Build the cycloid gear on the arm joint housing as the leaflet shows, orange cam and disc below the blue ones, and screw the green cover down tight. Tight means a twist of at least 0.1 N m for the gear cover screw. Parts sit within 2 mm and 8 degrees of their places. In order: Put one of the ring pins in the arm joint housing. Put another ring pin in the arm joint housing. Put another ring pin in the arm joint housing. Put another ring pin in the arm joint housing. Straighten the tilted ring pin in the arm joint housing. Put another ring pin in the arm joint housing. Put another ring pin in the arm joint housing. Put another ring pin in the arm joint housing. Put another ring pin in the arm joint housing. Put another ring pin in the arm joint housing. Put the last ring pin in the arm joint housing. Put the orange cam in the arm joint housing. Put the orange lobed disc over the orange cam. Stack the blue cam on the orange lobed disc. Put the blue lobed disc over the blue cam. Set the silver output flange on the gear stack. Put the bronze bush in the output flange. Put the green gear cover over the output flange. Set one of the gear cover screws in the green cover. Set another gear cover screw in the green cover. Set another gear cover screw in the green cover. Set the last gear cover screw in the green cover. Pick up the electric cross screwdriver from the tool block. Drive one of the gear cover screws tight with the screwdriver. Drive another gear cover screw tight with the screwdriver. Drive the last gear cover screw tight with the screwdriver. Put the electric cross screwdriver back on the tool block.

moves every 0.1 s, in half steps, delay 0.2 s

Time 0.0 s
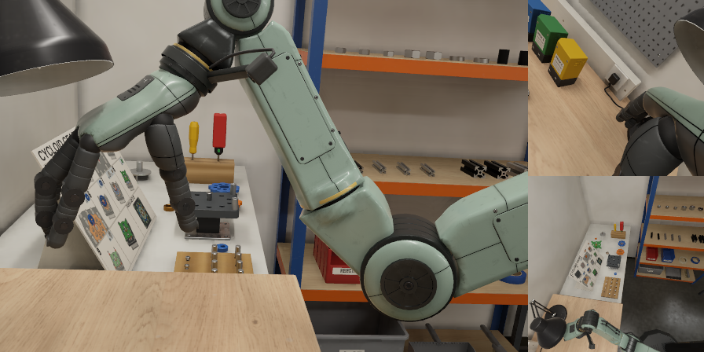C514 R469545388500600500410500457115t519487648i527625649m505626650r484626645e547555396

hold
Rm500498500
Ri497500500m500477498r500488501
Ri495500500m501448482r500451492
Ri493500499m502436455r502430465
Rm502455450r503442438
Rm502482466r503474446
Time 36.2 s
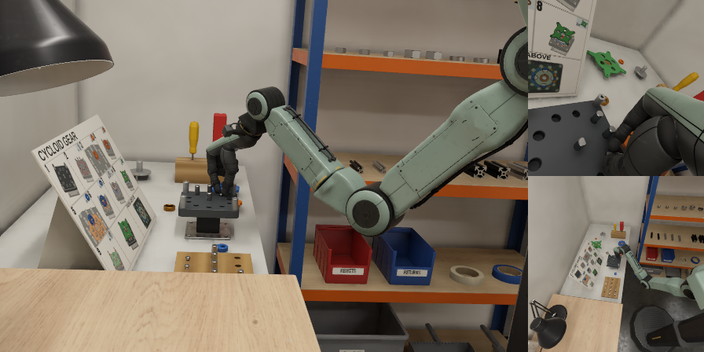C514 R481590578500600501433500574000t519542648i522569650m508553584r487549576e565577517

hold
Rt500498500m500500502
Rm500500502
R500496500
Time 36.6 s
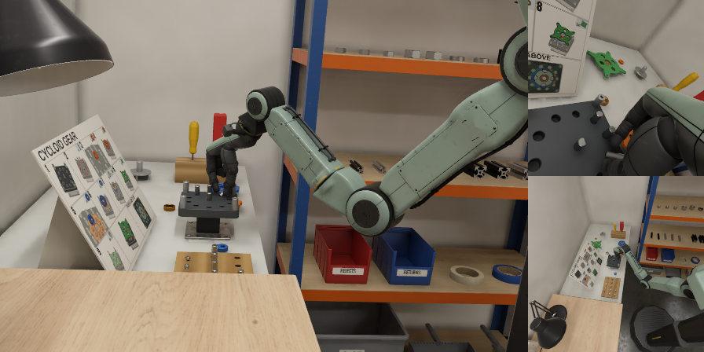C514 R481590578500600501433500574010t519535648i521576650m508553588r487549579e565577517

R500480500
R501462496
R504448482500498500500
R508446463500494500500
R513462434500486500500
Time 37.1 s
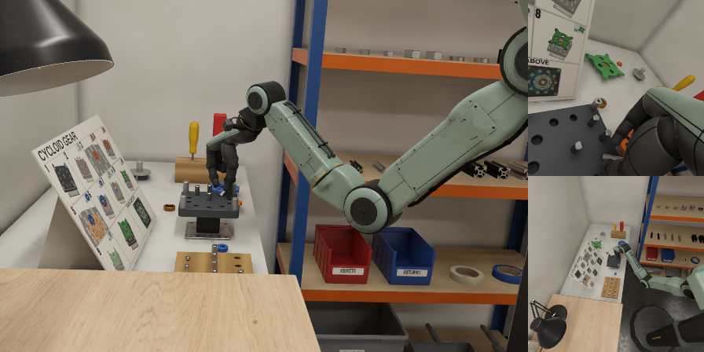C514 R481585578500600501433500574011t519535648i521577650m508553589r487549579e563575518

R518486412500480500500
R519506401498478499500
R520518396498476499500
R522528398498476499500
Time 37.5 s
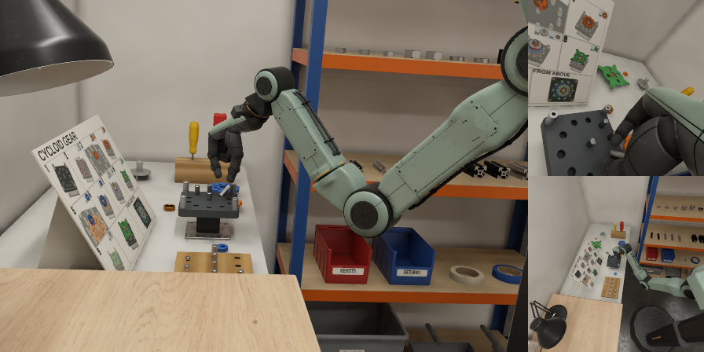C514 R483577565499600502427498568011t519535648i521577650m508553589r487549579e564578513

R522530398498476499500
R520530396497476498500
R522532398497474498500
R522532398498474499500
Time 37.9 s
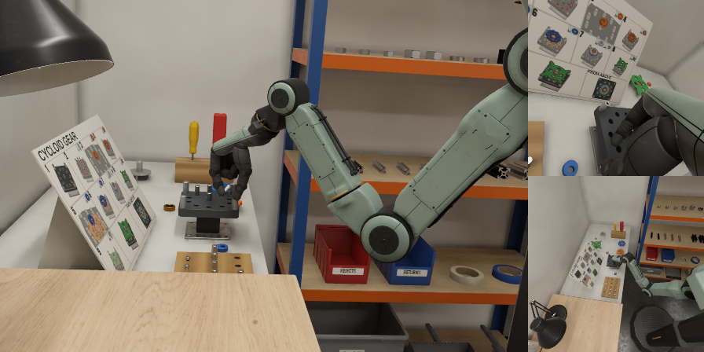C514 R488582542499600502416498554011t519535648i521577650m508553589r487549579e571586502

R520530396498476499500
R520530396498476499500
R522532398497476500500
R522532400497478500500
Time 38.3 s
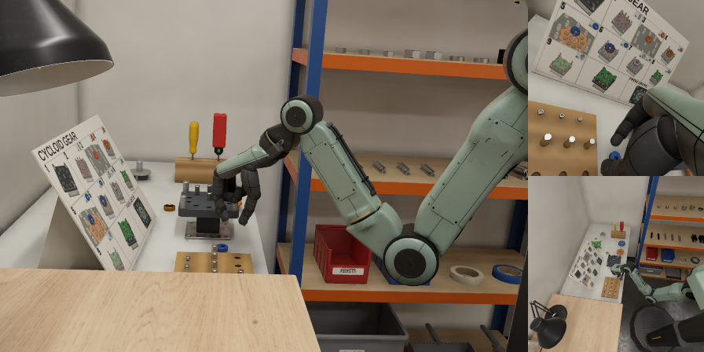C514 R492588520500600502407499537011t519535648i521577650m508553589r487549579e581592493

R519534408498484499500
R515538433498490499500
R508542461
R504540482
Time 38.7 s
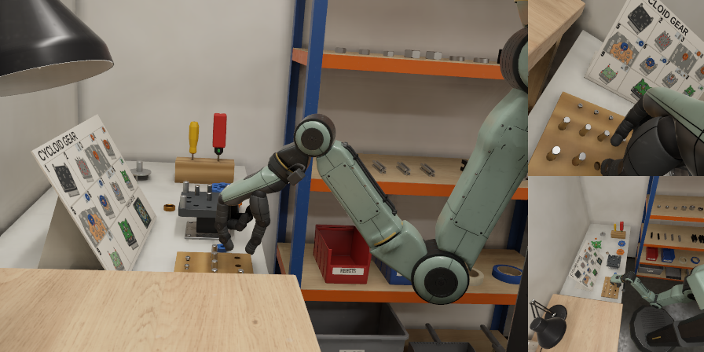C514 R497595498499600501403499522011t519535648i521577650m508553589r487549579e591596485

R502536494
R500520500
hold
R500500500
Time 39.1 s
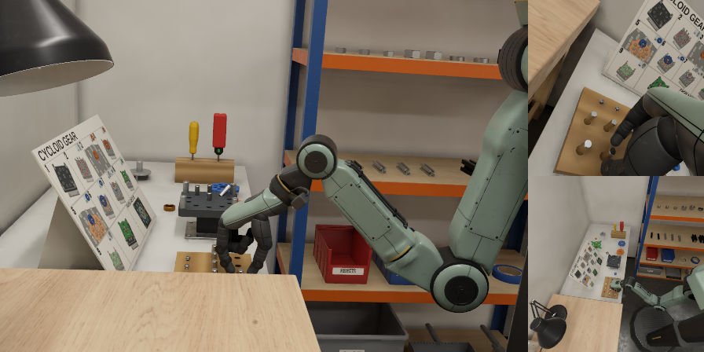C514 R498604492500600501402500520011t519535648i521577650m508553589r487549579e598597483

hold
Rt500501500
Rt500504500i500497500
hold
Rt500504500i500496500
Rt500503500i501496500
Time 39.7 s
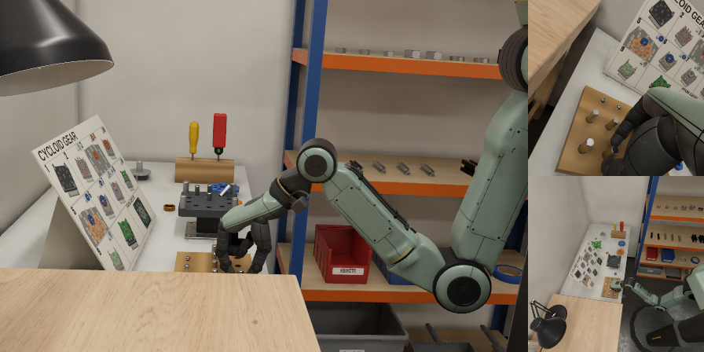C514 R498605492500600501402500520008t520538648i521576650m508553589r487549579e598597483

Rt500503500
Rt500503500i501496500
Rt500503500i500496500
Rt500501500i500501500
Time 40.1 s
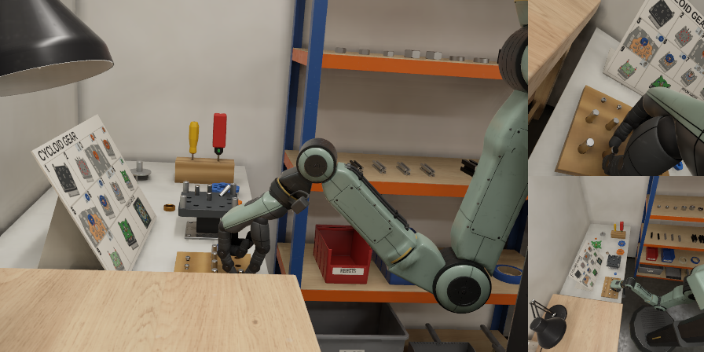C514 R498605492500600501402500520002t520541648i522571650m508553589r487549579e598597483

Rt500504499i500496499m500500499
Rt501509497i501491497m500500496r500500497
Rt501512496i502487495
R500498500t501512496m500500496r500500496
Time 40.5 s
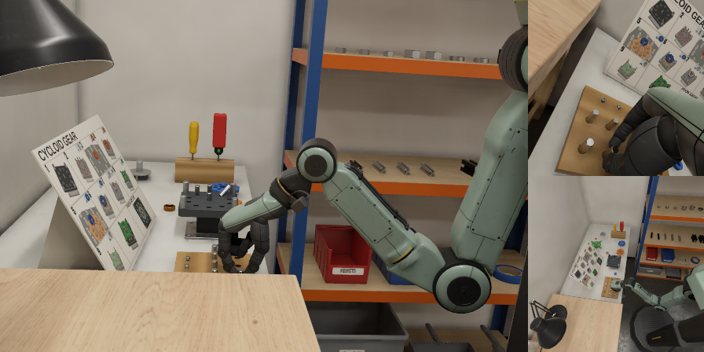C514 R498605492500600501402500520000t520543648i521570650m508553589r487549579e598597483

R500486500t501512496i502487496m500500496r500500497
R499474502i502488496m500500496r500500497
R492466514m500500496r500500497
R482462532m500500496r500501497
